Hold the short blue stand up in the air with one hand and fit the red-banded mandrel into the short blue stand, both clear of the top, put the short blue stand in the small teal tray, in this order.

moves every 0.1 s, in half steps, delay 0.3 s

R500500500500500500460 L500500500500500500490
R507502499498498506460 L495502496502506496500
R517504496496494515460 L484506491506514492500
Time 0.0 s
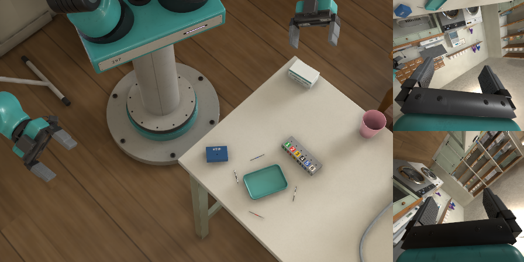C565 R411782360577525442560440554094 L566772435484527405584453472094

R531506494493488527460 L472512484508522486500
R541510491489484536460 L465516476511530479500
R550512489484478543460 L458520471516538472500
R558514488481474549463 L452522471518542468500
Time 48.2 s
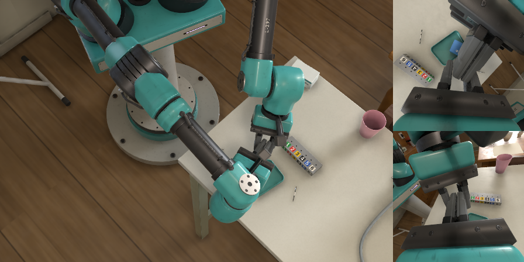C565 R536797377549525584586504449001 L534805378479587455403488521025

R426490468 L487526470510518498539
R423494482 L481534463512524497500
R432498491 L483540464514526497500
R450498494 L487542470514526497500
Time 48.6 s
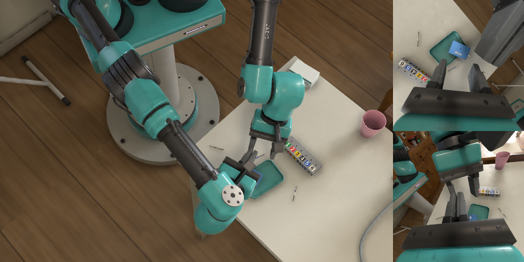C565 R525795369549525584586504449001 L533807376478589460404488526052

R471498496 L490540483512522498500
R486500498 L494534493509514499500
R494500499 L500520500506508501500
L500510500504506502500
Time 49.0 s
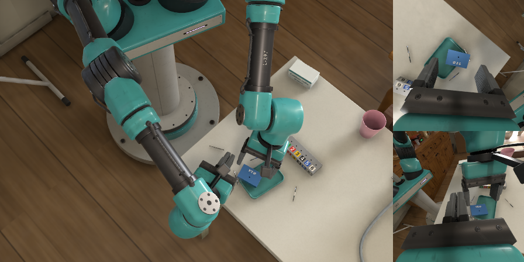C565 R512794367549525584586504449001 L529816369473593474411486543078

L500504500
hold
hold
hold
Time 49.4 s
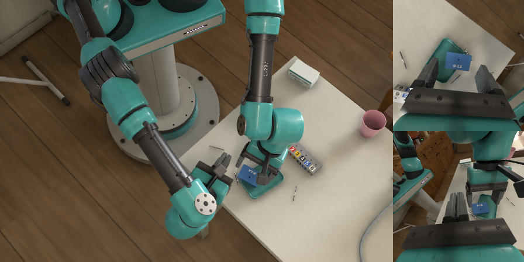C565 R510794367549525584586504449001 L529820368471593480414484548078

hold
L501512503498498499494
L499522506496498500500
L498528506
L498528506497498501500
L498524504
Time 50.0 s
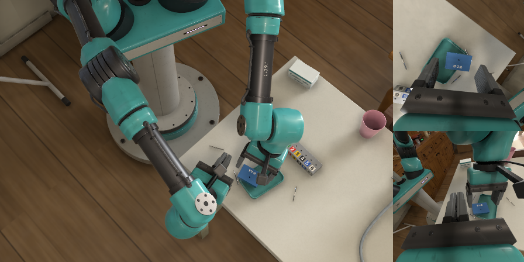C565 R510794367549525584586504449001 L529821369471593479414484548072

L498518504
L497514501
L499510502
hold
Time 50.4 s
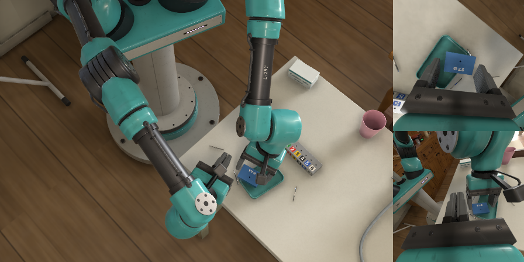C565 R510794367549525584586504449001 L529827370471593476413485547072

L500502500
L500500500500500500460
L500500500500500500460
L500500500500500500460
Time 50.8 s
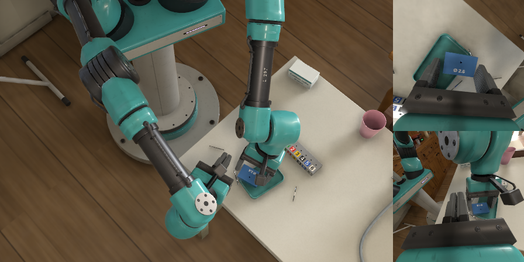C565 R510794367549525584586504449001 L529829370471593476413485547072

L500500500500500500460
L500500500500500500490
L500500500500500500490
L500500500500500500490
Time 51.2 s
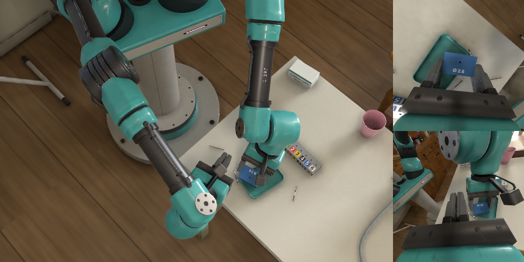C565 R510794367549525584586504449001 L528829370471593476413485547060

hold
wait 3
L500484500
L500462500498498499500
L500438500491492501500
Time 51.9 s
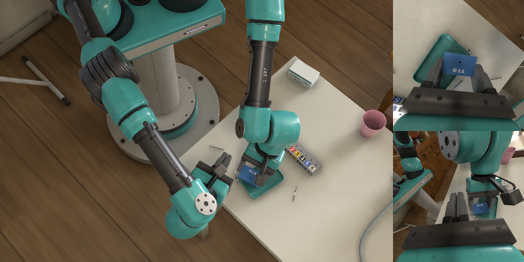C565 R510794367549525584586504449001 L528829370471593476413484547060

R502498501 L503426503482486501500
R517492501504506495500 L511422515478482501500
R535484500511512490500 L519428526478480501500
R554478501517518486500 L519446528480484502500
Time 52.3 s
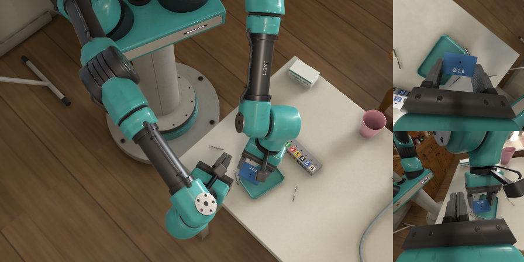C565 R510794367549525584586504449001 L528822370471592473412486545060

R570474504521522481500 L516464524484488502500
R570480515523522477500 L511478515490492502500
R562492527522520479500 L505486509
R545502528516514487500
